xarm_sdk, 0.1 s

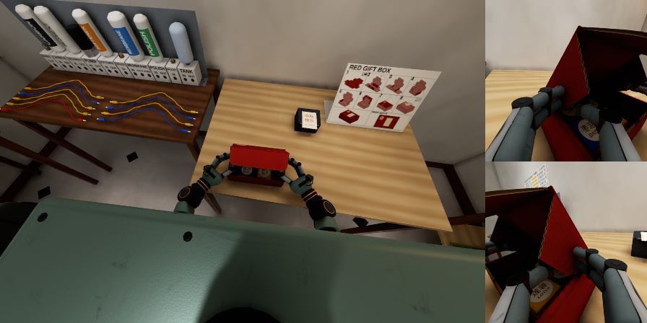R 451 -134 112, 80 60 -1, 60 -80 -8, 18, tips 0 -15 145, 12 19 148, -12 21 149. L 449 98 111, 82 -57 -1, -56 -82 9, 4, tips 0 9 145, 12 -11 147, -12 -13 149. Base. Camera 115 8 738, 46 5 -89, 12 -99 0
right.set_servo_cartesian([451.3, -133.9, 111.6, -97.0, -85.4, -46.2])
right.set_gripper_position(118)
right.move_thumb(0.0, -14.8, 145.4)
right.move_index(11.5, 18.5, 147.6)
right.move_middle(-11.5, 21.1, 148.5)
left.set_servo_cartesian([448.6, 98.5, 111.0, 96.6, -84.9, 48.8])
left.set_gripper_position(28)
left.move_thumb(0.0, 9.4, 145.0)
left.move_index(11.5, -10.6, 146.9)
left.move_middle(-11.5, -13.2, 149.0)
base.move(0.0, 0.0, 0.0)

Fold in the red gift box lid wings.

right.set_servo_cartesian([447.1, -135.5, 110.8, -96.8, -85.4, -46.2])
right.set_gripper_position(396)
right.move_thumb(0.0, -37.8, 145.3)
right.move_index(11.5, 43.5, 144.6)
right.move_middle(-11.5, 44.1, 144.5)
left.set_servo_cartesian([448.4, 96.9, 111.1, 92.9, -85.0, 51.7])
left.set_gripper_position(0)
left.move_thumb(0.0, -1.3, 140.2)
left.move_index(11.5, 0.8, 142.3)
left.move_middle(-11.5, 4.2, 142.3)
base.move(0.0, 0.1, 0.0)
